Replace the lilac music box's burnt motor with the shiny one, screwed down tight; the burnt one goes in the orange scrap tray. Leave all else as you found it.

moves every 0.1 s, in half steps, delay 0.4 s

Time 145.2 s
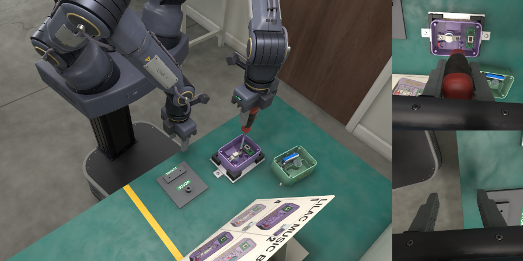C551 R493697389500600500563500422050e459571370 L540659381500600500586500551029e541577456

L498494502498492500500
L498486502500478500500
L498484500500440500500
L498490500500400500500
L498496500500378500500
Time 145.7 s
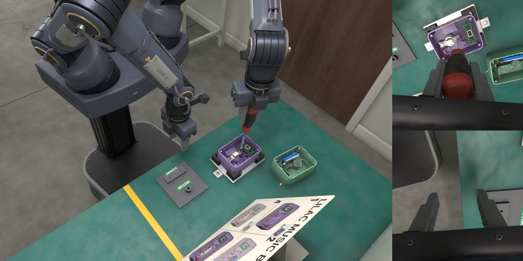C551 R493697389500600500563500422050e459571370 L540659381500600500598500519029e543580457

L496498501500372500500
L498498500500372498500
L498496500500374498500
L498498500500376500500
L498498500500374500500
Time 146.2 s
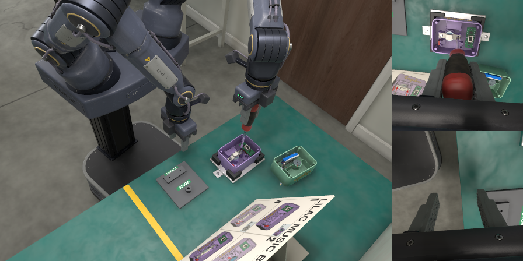C551 R493697389500600500563500422050e459571370 L540657381499600500569500572029e539576457

L500498502500374500500
L500498502500374500500
L500498502500372500500e480490488
L500498500500374500500
L500498500500374500500
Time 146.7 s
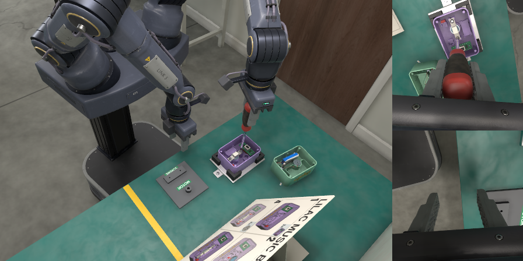C551 R493697389500600500563500422050e459571370 L540657381500600500465500594029e532570454

L500498502500372500500
L498498502500376500500
L498498502500376500500
L498498502500372500500
L501498504500374500500
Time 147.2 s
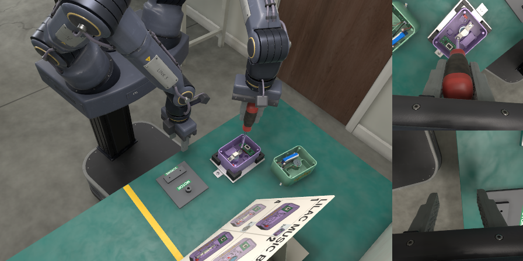C551 R493697389500600500563500422050e459571370 L541657381500600500400500509029e526567451

L501498504500372500500
L499500504500376500500
L498500502500374500500
L498498502500374500500
L498498502500370498500
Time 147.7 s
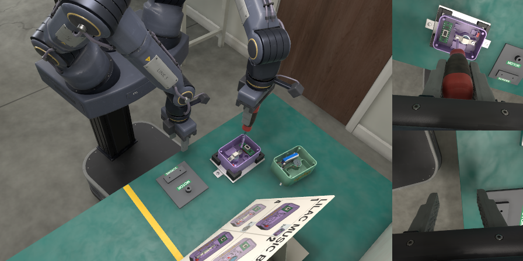C551 R493697389500600500563500422050e459571370 L541657381500600500449500414029e518564448

L498498502500372498500
L497498504500374500500
L499498504500374500500
L498498502500372500500
L498500500500384500500
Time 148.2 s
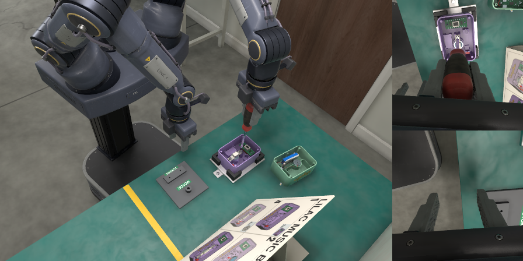C551 R493697389500600500563500422050e459571370 L541657381500600500554500416029e509562444

L498508500500430500500
L498514502500488498500
L499512504500552500500
L500506502500598500500
L500504502500622500500
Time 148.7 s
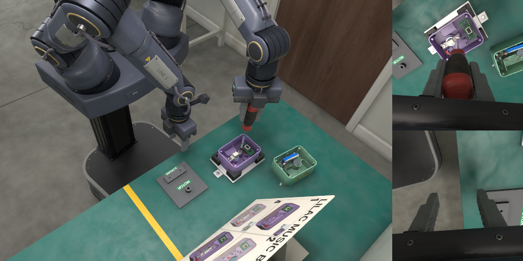C551 R493697389500600500563500422050e459571370 L540657381500600500599500511029e499563439

L500504502500630500500
L500504502498632502500
L502504502500630502500
L500504502500632502500
L500504502500630500500
